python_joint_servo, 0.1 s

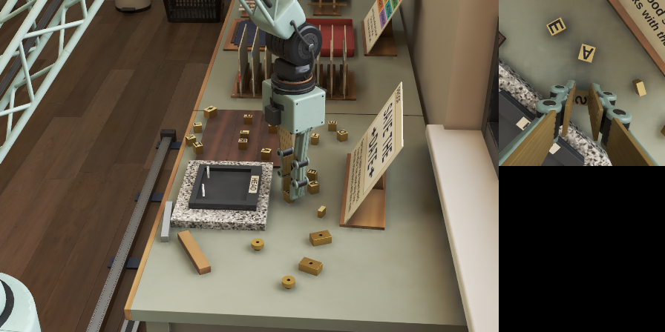R joints 43 38 108 0 34 6, 568 -506 30, 0 0 -100, -75 -66 0, 20. Torso joints 54. Base. Camera -830 -664 923, 84 15 -51, 17 -99 -2
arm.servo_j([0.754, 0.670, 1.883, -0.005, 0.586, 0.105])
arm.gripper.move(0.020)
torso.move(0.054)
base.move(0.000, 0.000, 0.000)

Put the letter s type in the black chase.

arm.servo_j([0.753, 0.643, 1.883, -0.005, 0.613, 0.071])
arm.gripper.move(0.012)
